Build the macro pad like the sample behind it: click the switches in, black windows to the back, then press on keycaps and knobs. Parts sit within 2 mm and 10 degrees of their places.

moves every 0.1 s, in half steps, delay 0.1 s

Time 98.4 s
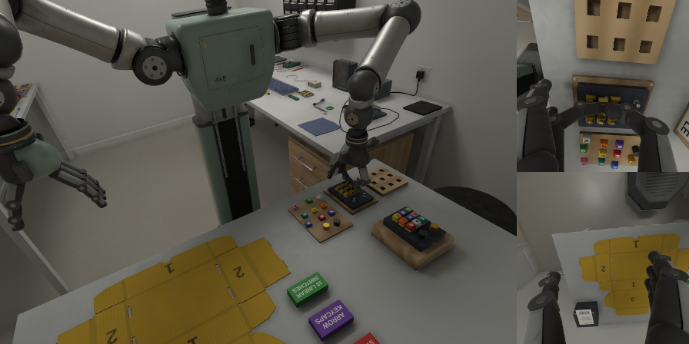C535 R395585357500600500589500546126t500425645i523574647m500574647r477574647e362495423 L561643430500600500547500412000t500510629i523419644m500492630r477422645e600537482

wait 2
L500500502
L500504502
L500508502
L500508502
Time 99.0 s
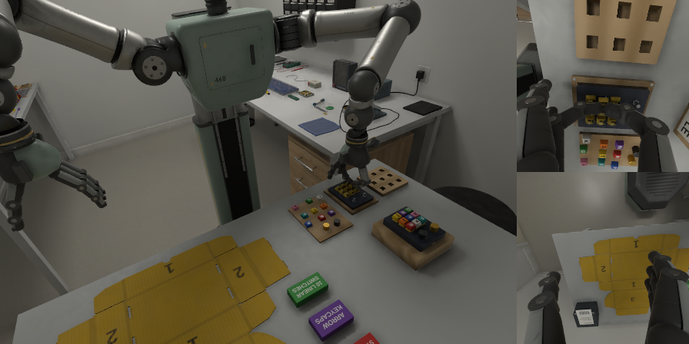C535 R395585357500600500589500546126t500425645i523574647m500574647r477574647e362495423 L561644430500600500547500412000t500510629i523420644m500492630r477422645e600538482

hold
L500502502
hold
hold
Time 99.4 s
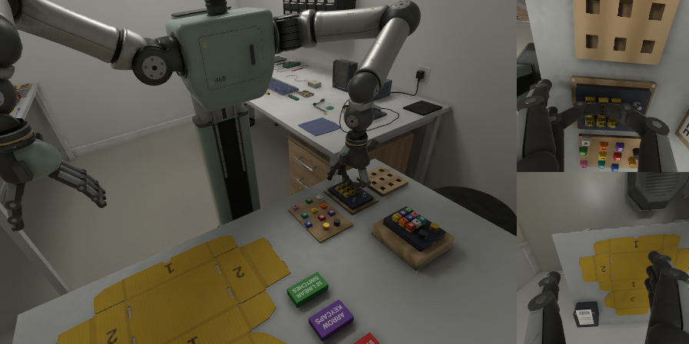C535 R395585357500600500589500546126t500425645i523574647m500574647r477574647e362495423 L561645430500600500547500412000t500510629i523420644m500492630r477422645e600538482

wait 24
Lt500496498i500501500m500506497
Lt500499499i500501500m500502499
L501500504t500501500i500499500m500499500
L501494504i500499500
L501486504t500502500m500498500
